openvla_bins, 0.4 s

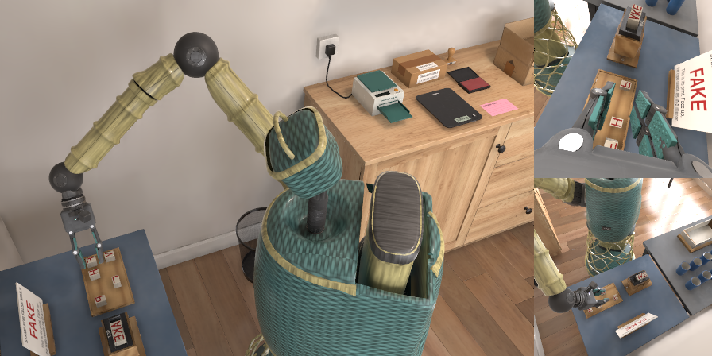R -486 220 1505, 24 96 15, -92 27 -28, 37. Camera 1324, 1 -72 -69

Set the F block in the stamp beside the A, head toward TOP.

105 120 180 128 128 128 84
